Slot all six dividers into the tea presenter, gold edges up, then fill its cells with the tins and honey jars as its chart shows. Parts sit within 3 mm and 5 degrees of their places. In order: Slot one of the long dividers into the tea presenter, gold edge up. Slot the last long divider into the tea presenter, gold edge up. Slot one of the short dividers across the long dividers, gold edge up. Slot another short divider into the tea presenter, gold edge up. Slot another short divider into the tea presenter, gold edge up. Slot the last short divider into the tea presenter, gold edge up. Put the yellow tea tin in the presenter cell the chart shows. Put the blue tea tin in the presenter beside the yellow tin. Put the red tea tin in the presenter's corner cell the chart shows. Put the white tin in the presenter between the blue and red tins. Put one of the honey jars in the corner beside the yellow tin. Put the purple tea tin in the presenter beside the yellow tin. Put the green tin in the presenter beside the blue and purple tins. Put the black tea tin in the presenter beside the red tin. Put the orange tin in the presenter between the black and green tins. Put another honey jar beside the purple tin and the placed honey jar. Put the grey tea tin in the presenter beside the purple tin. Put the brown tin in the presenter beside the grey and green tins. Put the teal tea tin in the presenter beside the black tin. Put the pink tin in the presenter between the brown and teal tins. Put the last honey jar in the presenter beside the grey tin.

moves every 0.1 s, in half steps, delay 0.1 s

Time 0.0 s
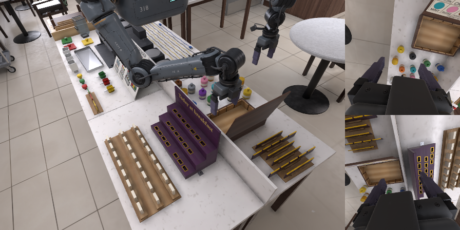C547 R546654401500600500413500451094e466626428 L610657485500600500413500451094e612556551

hold
R493494492
R483484480e494506506
R472472461493500495500e481512507
R462462443483500491500e462512487
R452454430476500486500
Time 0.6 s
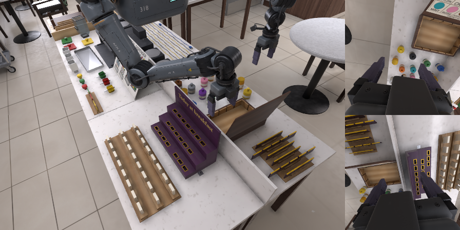C547 R540648393504600494413500450094e461628428 L610657485500600500413500450094e612556551

R451448424470500485500
R451448424469500483500
R450446423468500481500
R448444424468500481500
R450444423467500482500
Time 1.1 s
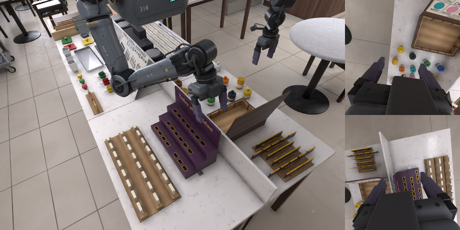C547 R526633372520592466413500450094e444630419 L610657485500600500413500450094e612556551

R450444423468500484500
R448444424469500483500
R450446427475500485500
R453450435483502491500
R462460446491502496500
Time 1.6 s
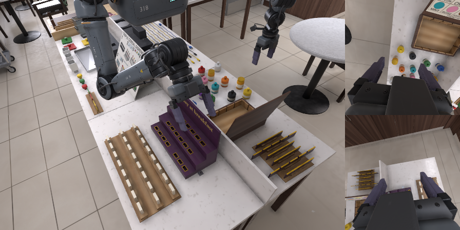C547 R514619353531578446413500450094e434631417 L610657485500600500413500450094e612556551

R472472461
R483486480500500500500
R493494492
hold
hold
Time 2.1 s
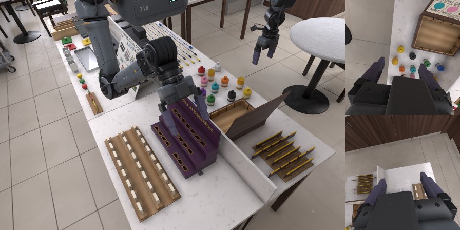C547 R509614346532576444413500451094e436631418 L610657485500600500413500450094e612556551

hold
Re489494485
Re482490473
Re481486472
Re485484470
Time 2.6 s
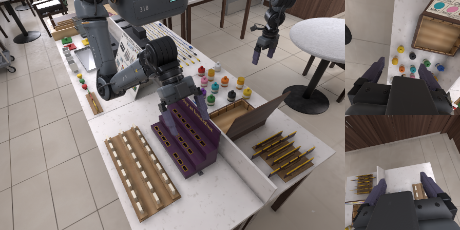C547 R509614346532576444413500451094e433629414 L610657485500600500413500450094e612556551

Re485482470
Re486480469
Re487478466
Re489478465
Re492476466
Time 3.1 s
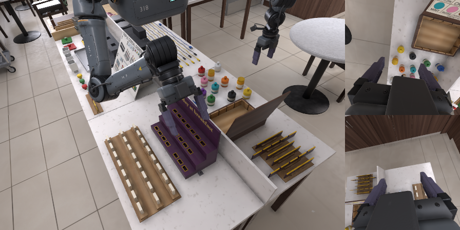C547 R509614346532576444413500451094e430625407 L610657485500600500413500450094e612556551

hold
hold
hold
hold
L490502511500506500472
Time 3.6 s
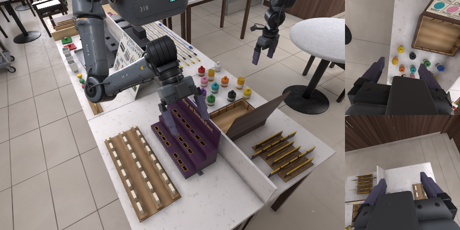C547 R509614346532576444413500451094e429622402 L610657485500600500413500450094e612556551

L478506522500514500500
L465510535500522500500
L453514543500528500500
L449516551500534500500
L446516555500536500500
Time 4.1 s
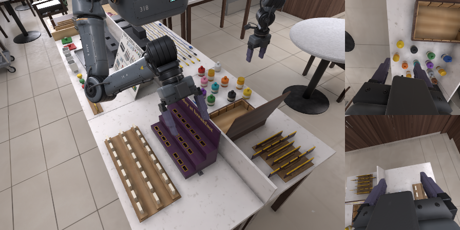C547 R509614346532576444413500451094e429622402 L600660495500600500404500471066e611542550

L444514556500536500500
L443516557498534501500
L444516556499534503500
L444516556501536502500
L444518556500536500500
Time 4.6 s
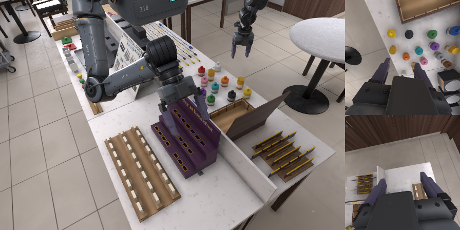C547 R509614346532576444413500451094e429622402 L584664510500600500400500505066e610535549

L444518556500536500500
L444518556500536500500
L443518554500536500500
L442520555500536500500
L442520555500536500500
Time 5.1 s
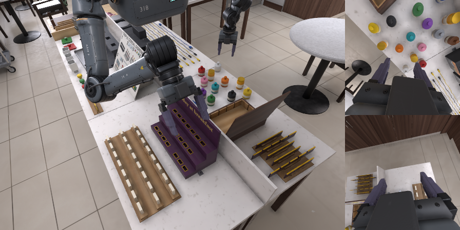C547 R509614346532576444413500451094e429622402 L568670525500600500407500538066e611539550

L444520556500536500500
L446518555498538501500
L446520555498538501500
L444520556500536500500
L443522554499536498500
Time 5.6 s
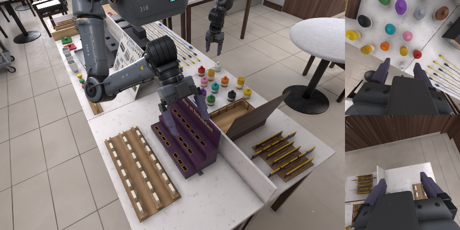C547 R509614346532576444413500451094e429622402 L553675541499600500426499567066e609553556

L444522556499536498500
L444522556500536500500
L445520553500536500500
L449520551499534498500
L453520546500532500500
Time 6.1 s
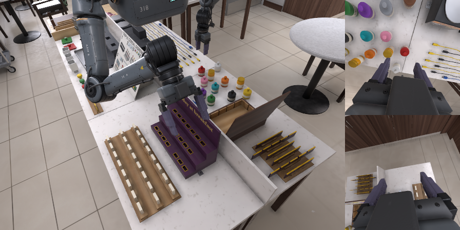C547 R509614346532576444413500451094e429622402 L538681556500600500452500588066e601570566

L465514535500524500500
L476510523500516500500
L486504513500508500500
L497502502
hold
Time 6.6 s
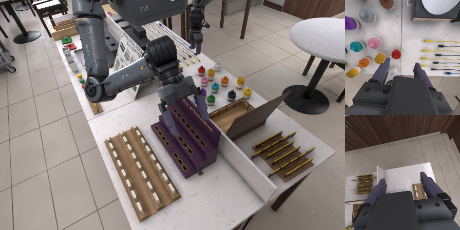C547 R509614346532576444413500451094e429622402 L531683561500600500464500593066e597576570

hold
hold
B500500496
B499501489
B498502481
B498502473
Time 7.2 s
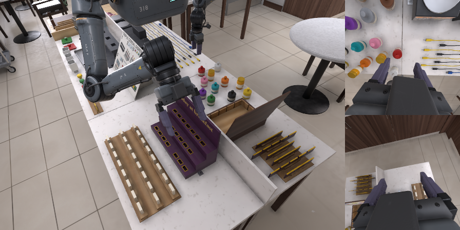C547 R506614345531576443412500453094e428622403 L533683560500600500466500594066e598576568

B498503465
L500500500 B497504458
B497504452
B497504446
B496505440
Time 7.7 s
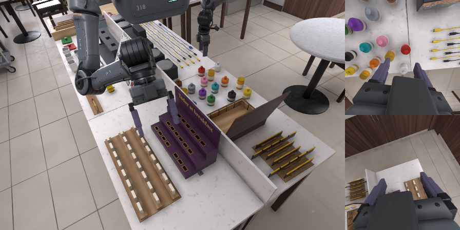C547 R480614345520576439405500469094e413622416 L545683552500600500483500599066e611576547

B495506434
B495506430
B495506426
B495507423
B495507420
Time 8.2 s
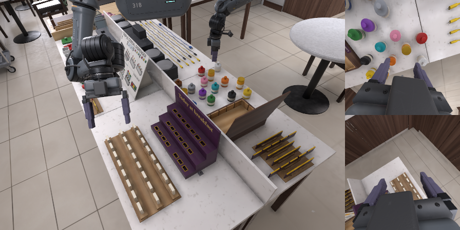C547 R446614352505576435400500493094e400622435 L559683537500600500508500600066e620576520

B495507419
B495507418
B494507418
B494507418
B495507420
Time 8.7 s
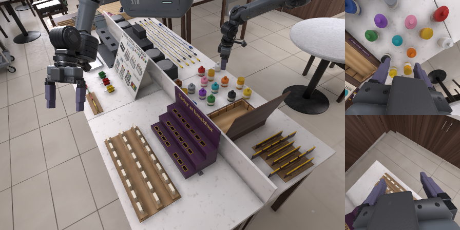C547 R402614375483576438404500527094e386622472 L571683511500600500541500591066e623576471

B495507422
B495507425
B495506429
B496506433
B496505438
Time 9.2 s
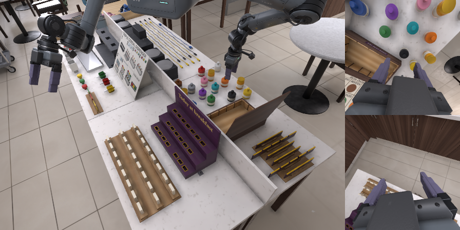C547 R376614402468576444414500550094e386622496 L575683490500600500563500578066e615576441

B496505444
B497504451
B497504457
B498503464
B498502471
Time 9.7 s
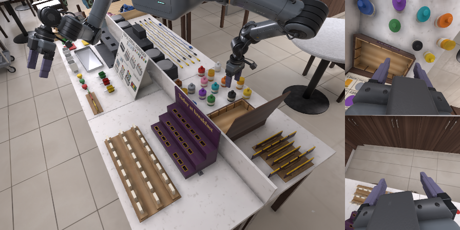C547 R361614427457576452426500567094e390622520 L573683472500600500578500563066e601576413

B498502479
B499501486
hold
hold
hold
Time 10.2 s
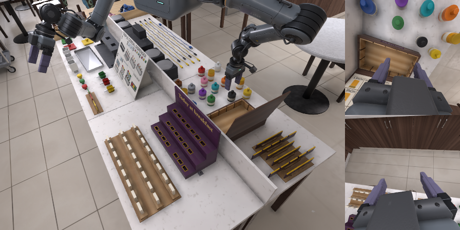C547 R358614433454576454429500570094e391622525 L572683469500600500580500560066e597576408

hold
hold
hold
R500508500e500508500 L500508500e500508500
R500524500e500524500 L500524500e500524500
R500540500e503540501 L500540500e500538500
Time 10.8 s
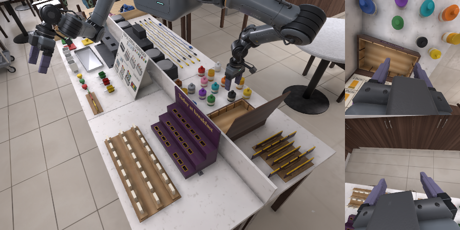C547 R358617433454576454429500570094e392624525 L572686469500600500580500560066e597578409

R500550500e505546501 L500548500e500546500
R500550500e505546501 L500548500e500546500
R500546500e503544501 L500546500e501542502
R500536500e497538499 L500538500e500538500
R500522500e490528499 L501520502e501528497
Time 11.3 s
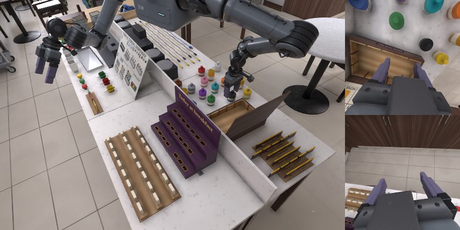C547 R358629433454576454429500570094e393634525 L572698469500600500580500560066e597588409

R500506500
L500500500
hold
hold
hold
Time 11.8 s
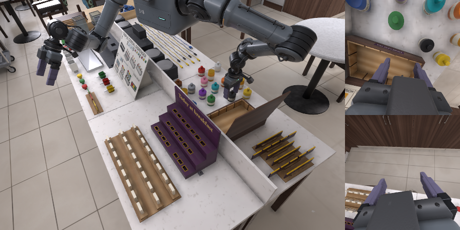C547 R358630433454576454429500570094e391638525 L572699469500600500580500560066e598592409

L517498493500494500460
L539496487500488500460
L564494479500482500460
L582494473500476500500
L592492467500472500463
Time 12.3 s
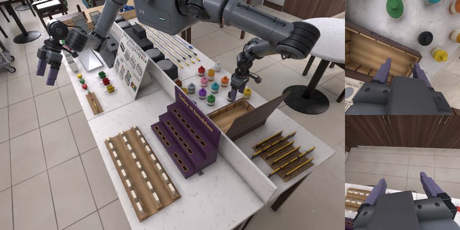C547 R358630433454576454429500570094e391638525 L582698466500600500573500568053e597587406

L596490467500470500500
L598490466500468500500
L598492466500468500500
L598492466500470500500
L598492466502470499500
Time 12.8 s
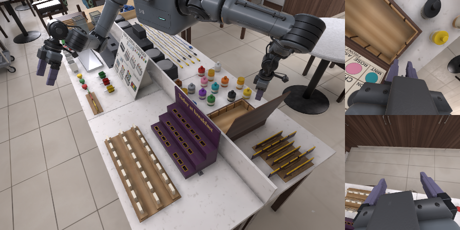C547 R358630433454576454429500570094e391638525 L609696456499600500551501586023e595579401

L597492464502468499500
L597492460499468498500
L587494451499470498500
L575500438500470500500
L559510422500468500500
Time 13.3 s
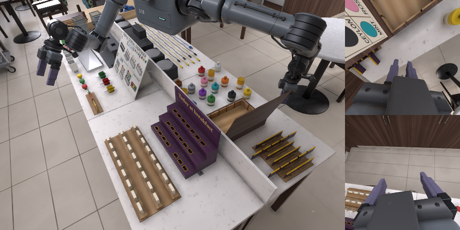C547 R358630433454576454429500570094e391638525 L637694443499600500521500598023e596579402

L542520413499466498500
L517528407499464498500
L497534404500464500500
L475534406500466500500
L457532414502466499500
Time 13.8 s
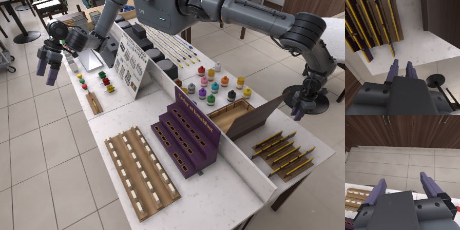C547 R358630433454576454429500570094e391638525 L641701420499600500491500600023e594578400

L436532426502466499500
L424530438499468498500
L423530448499470498500
L428532456500472500500
L448530470500480500500
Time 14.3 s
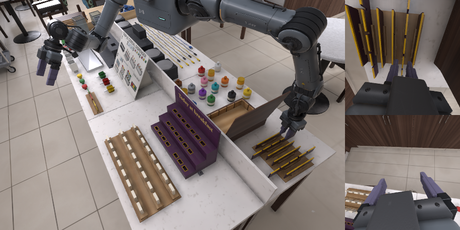C547 R358630433454576454429500571094e391638525 L621710401500600500459500591023e589573394

L468526484500488500500
L485516495
hold
L500500500
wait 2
L497506502
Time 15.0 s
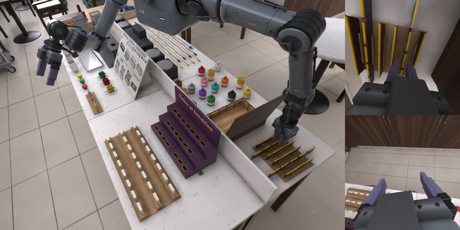C547 R358630433454576454429500570094e391638525 L617714399500600500454500589023e589574394

L493514504
L493524504
L497530502
L498530501
L500526500
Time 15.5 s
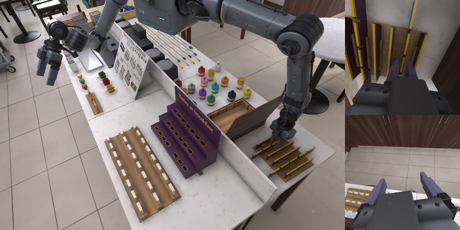C547 R358630433454576454429500570094e391638525 L616721399500600500454500589023e591579396

hold
L500504500
hold
hold
L500500500500500500476
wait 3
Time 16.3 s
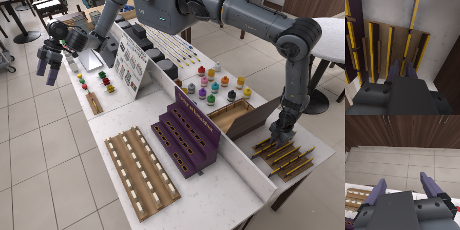C547 R358630433454576454429500570094e391638525 L616722399500600500454500589019e591581397

hold
hold
hold
L504500491
L509500483
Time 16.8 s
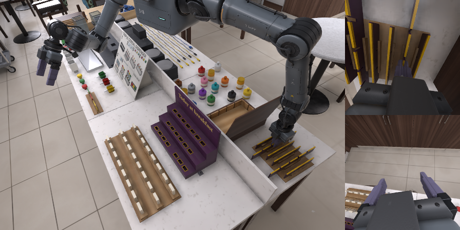C547 R358630433454576454429500570094e391638525 L616722399500600500454500589003e591581397

L512500477
L514500476
L513500479
L510500481
L505500488
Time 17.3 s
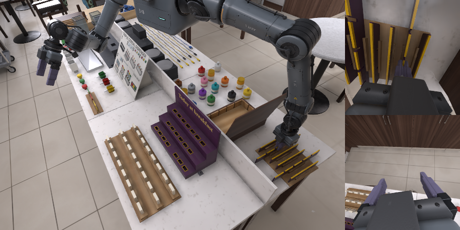C547 R358630433454576454429500570094e391638525 L619722393500600500454500589003e591582397

L502496496
L502482499
L500460500
L496434500
L493414504
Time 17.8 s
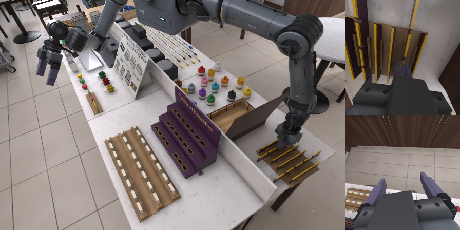C547 R358630433454576454429500570094e391638525 L619714393500600500454500589003e589574394

L488402507
L483398507
L480398509501498502500
L478398513
L476400514501498502500
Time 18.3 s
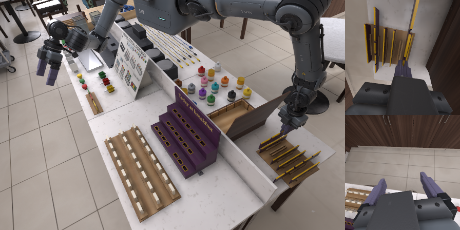C547 R358630433454576454429500570094e391638525 L614686395500600500453500589003e578550387

L475400517
L473400521
L470402524
L469406530
L465410535
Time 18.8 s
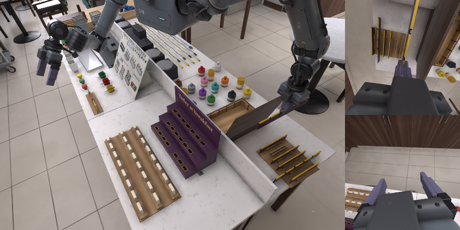C547 R358630433454576454429500570094e391638525 L607658401500600500453500588003e562529387

L461424544
L457442553500498500500
L452474560
L451506563
L453540562501502502500
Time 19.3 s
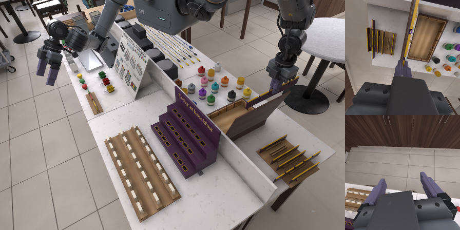C547 R358630433454576454429500570094e391638525 L594647416500600499452500588003e553520390

L454564559
L455578554
L458582550e570576489
L459584549502502499500e569586492
L461586548
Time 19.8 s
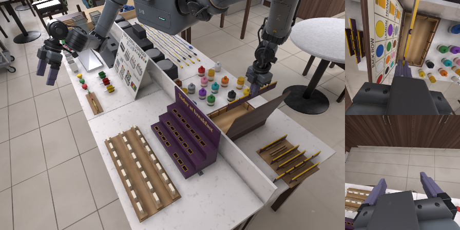C547 R358630433454576454429500570094e391638525 L583665429499600500453500588003e567532388

L462586545
L462586545
L463586544500502500500
L465588543
L473586537
